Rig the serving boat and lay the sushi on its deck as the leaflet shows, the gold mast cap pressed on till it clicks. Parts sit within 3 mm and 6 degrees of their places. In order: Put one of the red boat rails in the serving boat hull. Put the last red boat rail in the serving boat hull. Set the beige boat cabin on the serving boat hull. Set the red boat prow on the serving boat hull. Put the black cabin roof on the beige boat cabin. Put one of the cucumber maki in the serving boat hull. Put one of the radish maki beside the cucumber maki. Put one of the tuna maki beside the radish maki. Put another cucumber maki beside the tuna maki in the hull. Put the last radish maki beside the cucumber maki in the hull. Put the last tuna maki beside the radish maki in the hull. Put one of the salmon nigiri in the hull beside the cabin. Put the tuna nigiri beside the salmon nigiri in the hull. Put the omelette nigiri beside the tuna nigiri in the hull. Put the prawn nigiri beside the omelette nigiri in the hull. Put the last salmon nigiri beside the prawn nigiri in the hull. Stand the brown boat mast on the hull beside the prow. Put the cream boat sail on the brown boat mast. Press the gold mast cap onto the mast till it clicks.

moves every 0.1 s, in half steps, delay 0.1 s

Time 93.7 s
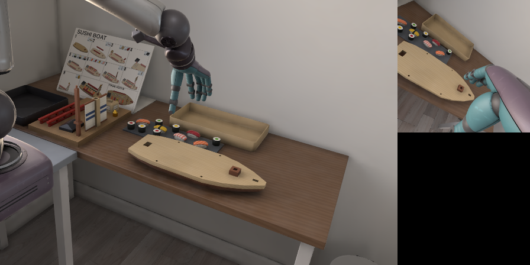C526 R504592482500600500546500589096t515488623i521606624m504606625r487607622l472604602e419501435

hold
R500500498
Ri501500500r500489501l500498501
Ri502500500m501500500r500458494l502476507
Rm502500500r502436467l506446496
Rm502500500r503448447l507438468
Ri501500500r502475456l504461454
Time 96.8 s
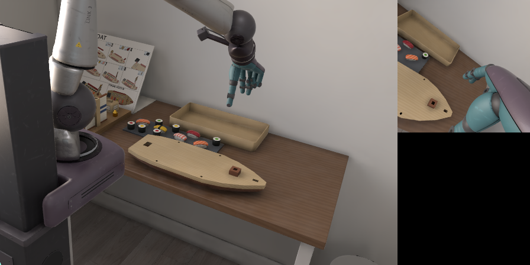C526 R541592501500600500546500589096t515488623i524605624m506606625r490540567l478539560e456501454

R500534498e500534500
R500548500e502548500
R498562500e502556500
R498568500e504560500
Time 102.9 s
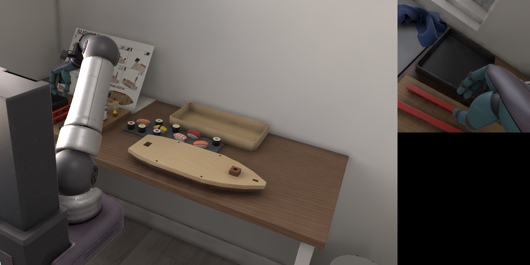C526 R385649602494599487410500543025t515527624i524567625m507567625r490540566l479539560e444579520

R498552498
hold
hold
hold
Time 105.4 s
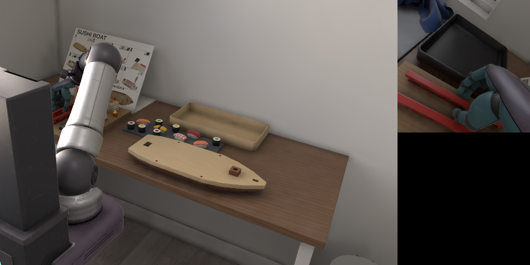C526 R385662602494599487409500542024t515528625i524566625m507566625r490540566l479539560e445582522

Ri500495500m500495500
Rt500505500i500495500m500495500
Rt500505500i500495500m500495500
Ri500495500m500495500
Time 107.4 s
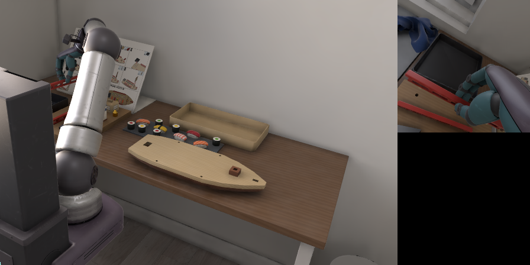C526 R397627600492599489416500555007t515537624i524558625m507558625r490541557l478541551e448566508

R648470462500546500500m498490495r499502499
R652486463498546500500
R654494461500546500500
R654498459500546500500
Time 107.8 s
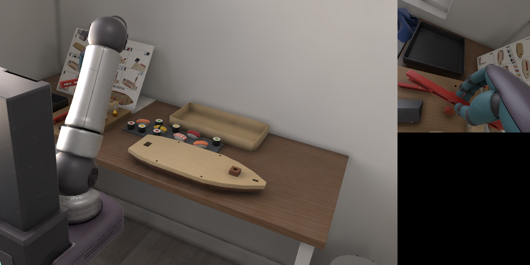C526 R419623595490599490432500574007t515537624i524558625m506558625r490543556l478542551e455557495

R654498455500546500500
R652498451500546500500
R650498449500546500500
R649498445500546498500
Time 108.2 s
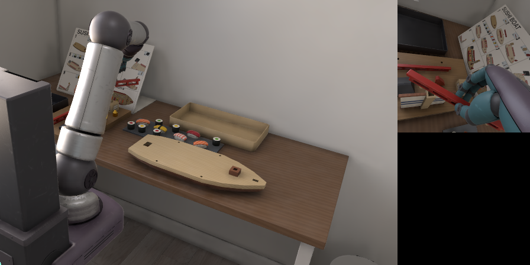C526 R443623588487599494452500588007t515537624i524558625m506558625r489543556l478542551e458552483

R647498440498546498500
R647498436498546498500
R645498432500546500500
R641498428500548500500
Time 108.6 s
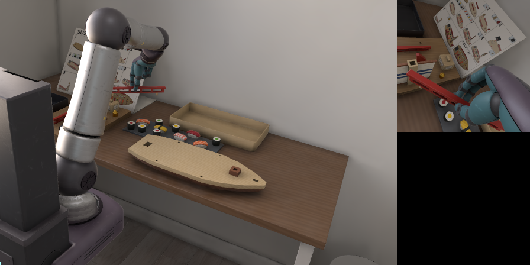C526 R465623580487599496475500597007t515537624i524558625m506558625r489543556l478542551e458549474

R639498424500548500500
R636500420500546500500
R636500418500546500500
R636502416500546500500
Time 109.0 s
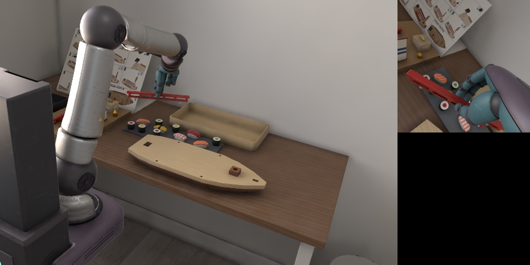C526 R487623568486599500500500600007t515537624i524558625m506558625r489543556l478542551e456546467

R634504414500546500500
R632514414500546500500
R628528416500546498500
R616554423498544498500
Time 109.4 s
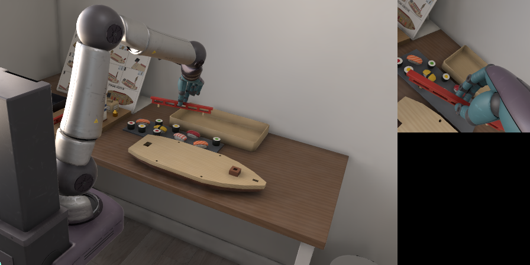C526 R507625556486599504525500597007t515537624i524558625m506558625r489543556l478542551e456546463

R599580434498540498500
R570606453498528500500
R541620470500516500500
R519612483
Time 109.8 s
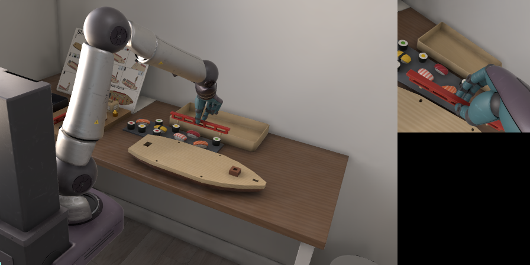C526 R520639548487599505541500591007t515537624i524558625m506558625r489543556l478542551e462547466

R506590490
R502556496
hold
hold
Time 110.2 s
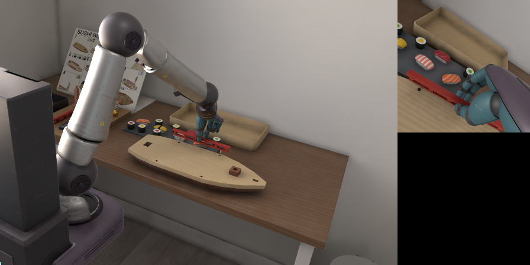C526 R522651547487599506542500591007t515537624i524558625m506558625r489543556l478542551e467549468

hold
Rt501519492
hold
hold
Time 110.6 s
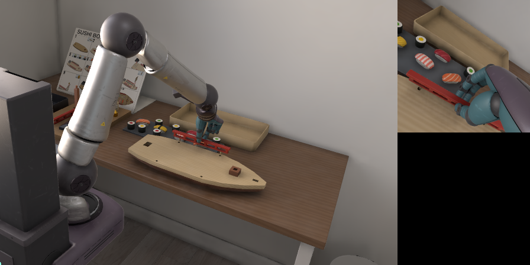C526 R522651547487599506542500591007t515537624i524558625m506558625r489543556l478542551e468549468

hold
hold
R498498500
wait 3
Rt501519493l501499502
hold
hold
Rl501499501
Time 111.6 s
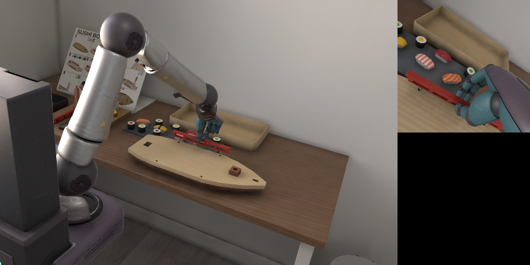C526 R521651547487599506542500591007t514536624i524558625m506558625r489543556l478541552e467549468

hold
Rt502520493l501499501
hold
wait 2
R498500498
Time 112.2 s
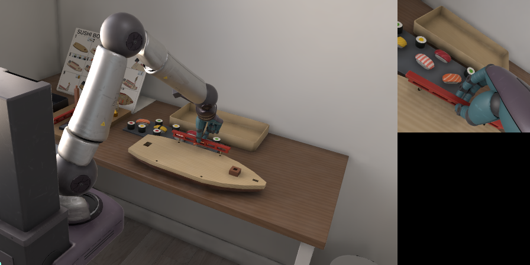C526 R521651547487599506542500591007t514536624i524558625m506558625r489543556l479540553e467549468

R496502498502502498500
R496504498
R498508498
R500510498
R500512498
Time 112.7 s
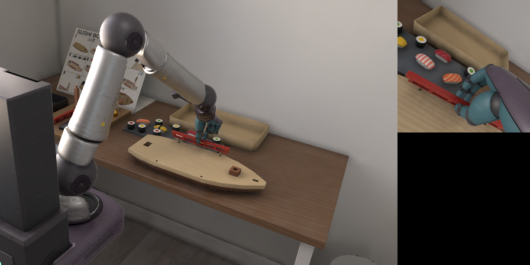C526 R521652547488599507543499590007t514536624i524558625m506558625r489543556l479540553e468549468

R498512498
R498512498
R498512498
R500512498
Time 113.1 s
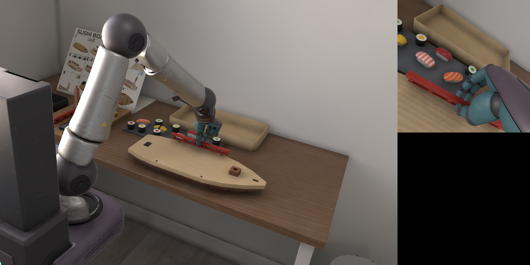C526 R521654547488599507543499590007t514536624i524558625m506558625r489543556l479540553e469550468

R500510498
hold
hold
hold
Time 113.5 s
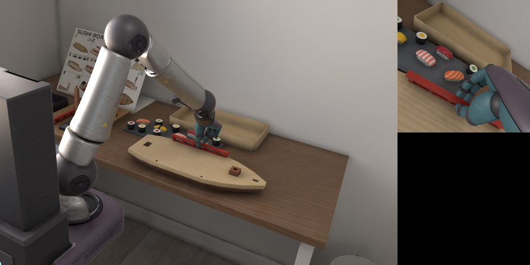C526 R521656547488599507543499590007t514536624i524558625m506558625r489543556l479540553e470550469

hold
Rt501510497i499495498m500495498l500499501
Rt500499500i500499500m500499500l500500501
Rt500498500i500502500m500502500l500501500
Rt500496500i500504500m500504500l500501500
Rt500494500i500508500m500507500r500499502l501500501
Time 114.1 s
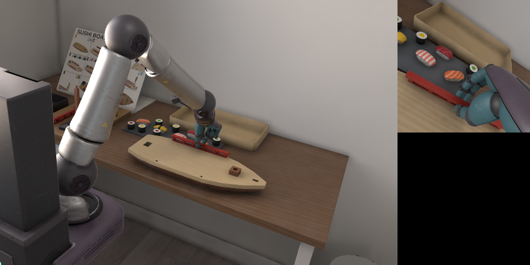C526 R521656547488599507543499590011t514534624i524559625m506559625r489543556l478540553e470550469

Rt500494500m500506500r500498506l500500503
Ri500503500r500499504l501500503
Rr501497504l500500503
Rt501500500m501500500r501498504l500500503
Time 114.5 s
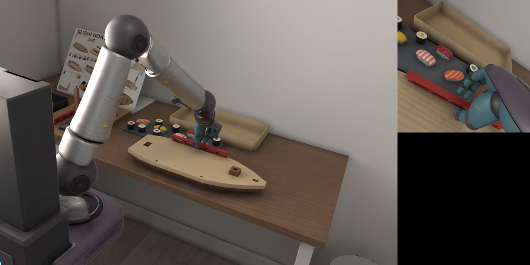C526 R521656547488599507543499590023t514528624i524566625m506566625r490542561l478540556e470550469

Rr500499505l500500502
Rl501500502
hold
Rr500500501
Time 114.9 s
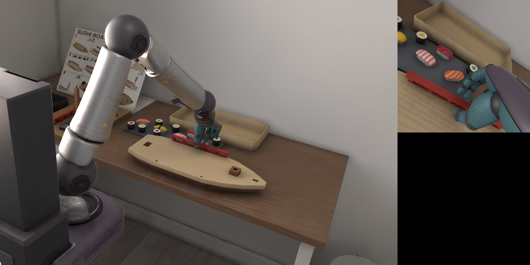C526 R521656547488599507543499590022t515528624i524565625m507566625r490540566l479540559e470550469

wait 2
R498484498
R498464498
R496434500
R490408502500498500500
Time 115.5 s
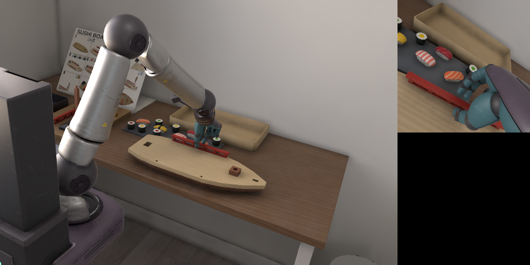C526 R521653547488599507543499590022t515528624i524565625m507566625r490540566l479540559e467549468

R469392513500486500500
R441388523500474500500
R408406536500462500500
R384428545500454500500
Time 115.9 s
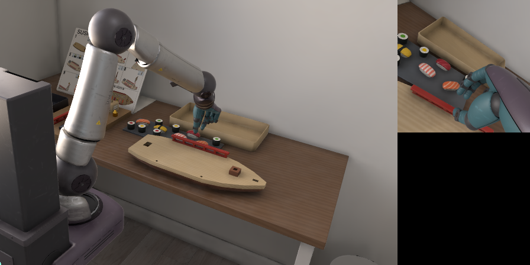C526 R516638549488599506536499593022t515528624i524565625m507566625r490540566l479540559e459546464

R368454552500452500500
R359474556500450500500
R357488558500450500500
R355494558500450500500
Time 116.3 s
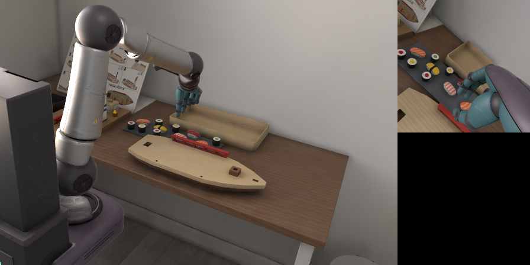C526 R496630557487599502511499599022t515528624i524565625m507566625r490540566l479540559e455545463

R355496558500450500500
R355498558500450502500
R355498558500450502500
R355500558500450502500
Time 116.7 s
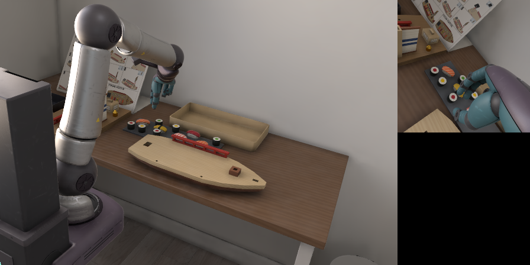C526 R474630566487599498485500599022t515528624i524565625m507566625r490540566l479540559e455546466

R355498558500450500500
R353498556500450500500e503516558
R355498556500450500500
R353498556500450502500
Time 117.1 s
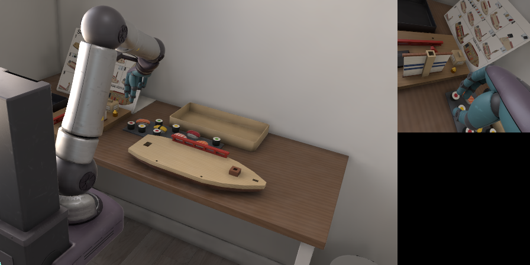C526 R452630575488599494459500591022t515528624i524565625m507566625r490540566l479540559e456548475

R355498558500450502500
R355498558502450502500
R355500558502450500500
R355504556502450500500
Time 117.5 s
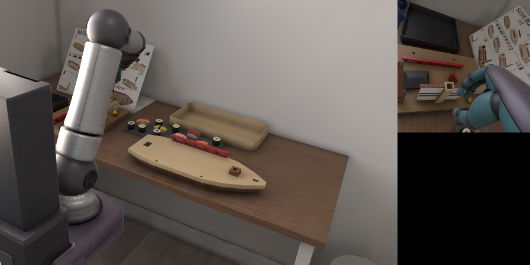C526 R429630584489599491436500577022t515528624i524565625m507566625r490540566l479540559e457553487

R355514556500450500500
R359528554500450500500
R372552550500452500500
R388578543500456500500
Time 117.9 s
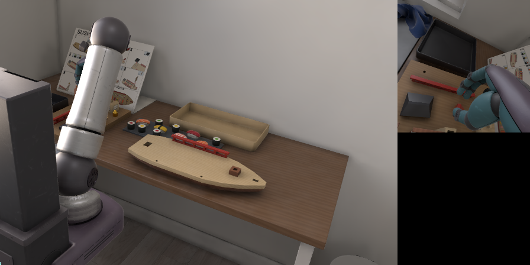C526 R407633593493599488418501557022t515528624i524565625m507566625r490540566l479540559e453563504

R421604531500470502500
R451618518
R478608505502494502500
R490586500
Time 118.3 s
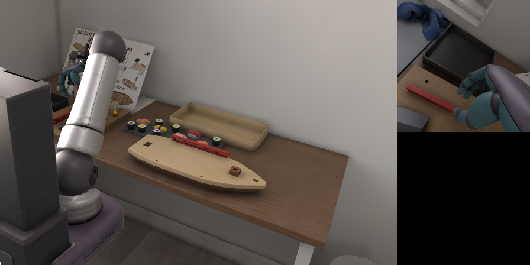C526 R395648598494599487410501543022t515528624i524565625m507566625r490540566l479540559e450574516

R496554498
R500528498
hold
hold
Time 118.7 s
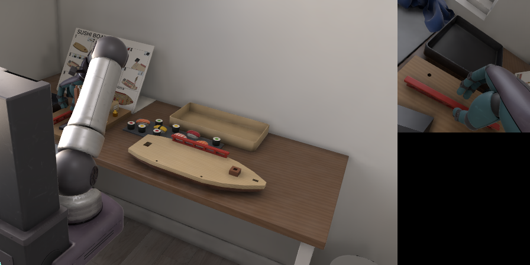C526 R394657598494599488409500542022t515528624i524565625m507566625r490540566l479540559e451576517

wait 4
R502496496
hold
hold
hold
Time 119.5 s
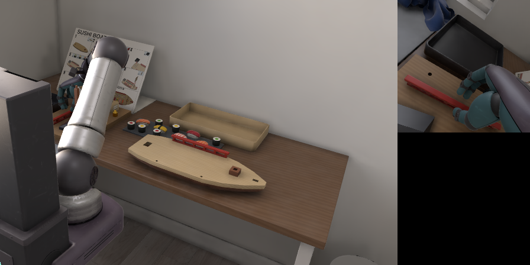C526 R394657598494599488409500543022t515528624i524565625m507566625r490540566l479540559e451576517

hold
R500508498
R500518498
R500526498
R502524498
R502516498
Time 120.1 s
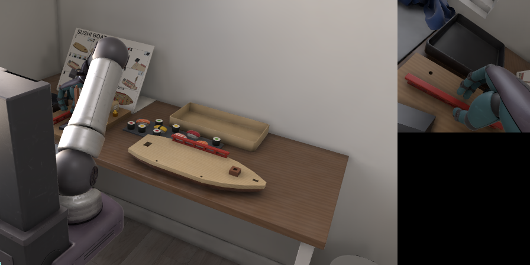C526 R394660598494599487409500542022t515528624i524565625m507566625r490540566l479540559e451577518

hold
hold
hold
hold
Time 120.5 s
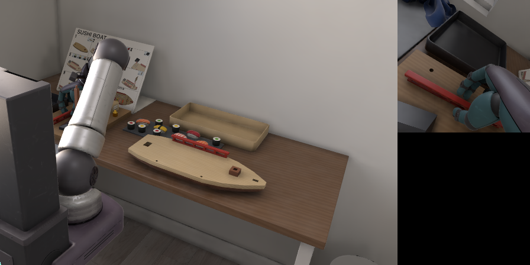C526 R394662598494599488409500543022t515528624i524565625m507566625r490540566l479540559e451578519

Rt500505500i500497500m500495500
hold
Rt500505500i500496500m500495500
Rt500505500i500496500m500495500
Rt500504500m500495500
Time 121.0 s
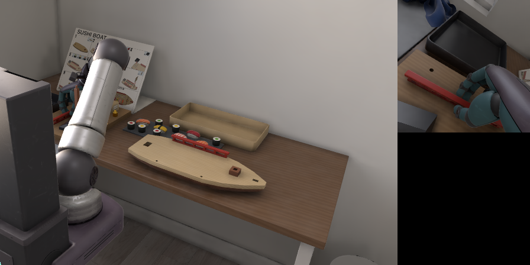C526 R394662598494599488409500543012t515534624i524561625m507560625r490540566l479540559e451578519

Rt500504500i500496500m500495500
Rt500499500i500496501m499500500
Ri500496500
Rt500507498i500499499m499496498
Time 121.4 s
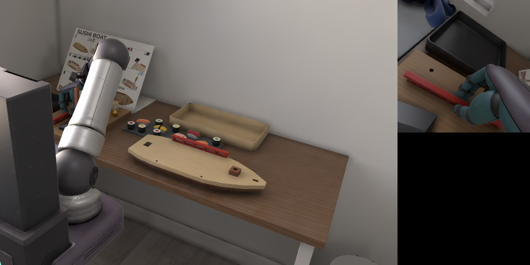C526 R394662598494599488409500542010t515533625i524558626m506559626r490540566l479540559e451578519

Rt501517495i499496498m500492497r500500498l500500498
Rt502524491i498493496m500489495r500500497
Rt502523491i498491496m500488494l501500497
R500490498t502521492i498490496r500500497
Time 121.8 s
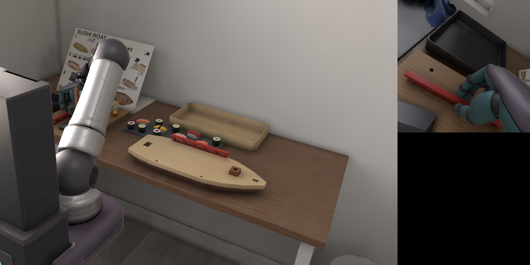C526 R394662598494599488409500542007t515537624i523559625m507558626r490540564l479540557e451578519

R500474498r500500497l501501498
R500450498l500500498
R500424498r500500497l500500498
R500398498
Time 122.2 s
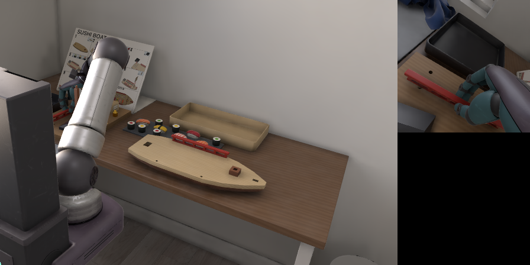C526 R394656598494599488410500543007t515537624i523558625m508558625r490540561l479540554e451576517

R502374496r500501497l500501498e481464471
R516364495500504500500
R540362492500514500500
R573380487500526500500t502521492m498487494r500501498l500501498
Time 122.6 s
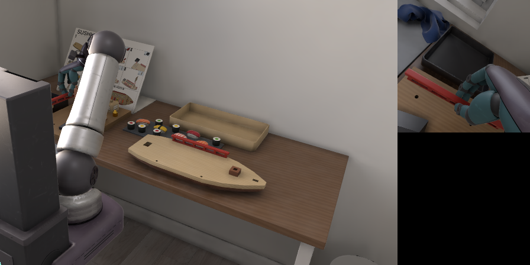C526 R396637598494599488410500544007t515537624i523558625m508558625r490541558l478541553e449570511

R605404483500534500500
R627434478498540500500
R641458476500542500500r499502499
R647476474500544500500
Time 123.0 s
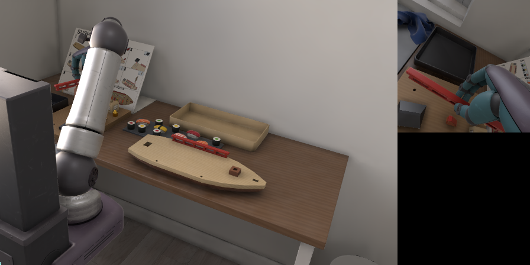C526 R413625596491599489421500561007t516536624i523558625m507558625r490542556l478542551e454561501

R651488475500542500500
R651494473500544500500
R652498469500544500500
R650498461500544498500
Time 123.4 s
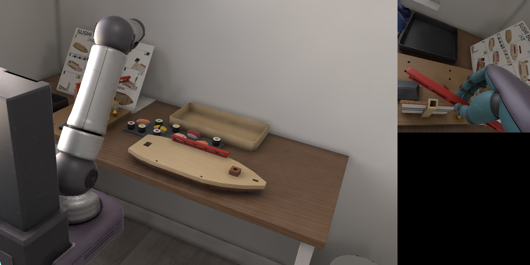C526 R436623592489599492437500578007t516536624i523558625m507558625r490543556l478542551e459556491

R646498452500542498500
R643498442498542498500
R639498432500542500500
R632498420500544500500
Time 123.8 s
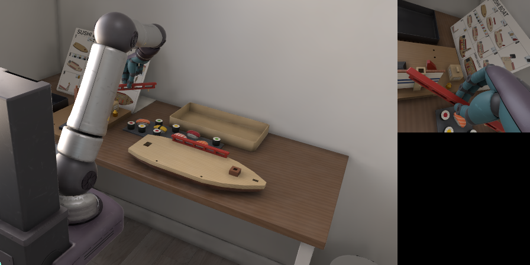C526 R458623585488599494456500590007t516536624i523558625m507558625r490543556l478542551e461552481

R624498407500544500500
R615498397500544500500
R605498387500544500500
R593500378500544500500
